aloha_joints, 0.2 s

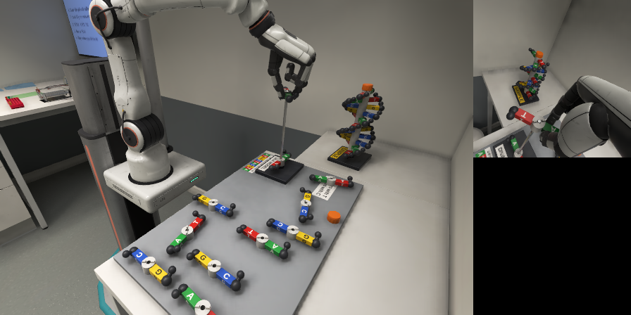R joints -10 -10 99 7 71 -46, 517 208 1193, -8 18 -98, 83 55 3, 3, tips 23 49 176, 24 83 178, 9 64 89, -14 61 80, -31 59 72. Torso joints 446. Base. Camera 819 -453 1373, -52 70 -48, 80 59 -1
[-0.180, -0.180, 1.727, 0.128, 1.235, -0.807, 0.02, 0.023, 0.049, 0.176, 0.024, 0.083, 0.178, 0.009, 0.064, 0.089, -0.014, 0.061, 0.080, -0.031, 0.059, 0.072, 0.446, 0.000, 0.000, 0.000]

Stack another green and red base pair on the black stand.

[-0.170, -0.183, 1.787, 0.182, 1.182, -0.830, 0.00, 0.026, 0.065, 0.171, 0.025, 0.068, 0.173, 0.009, 0.064, 0.089, -0.015, 0.061, 0.080, -0.031, 0.059, 0.072, 0.446, 0.000, 0.000, 0.000]
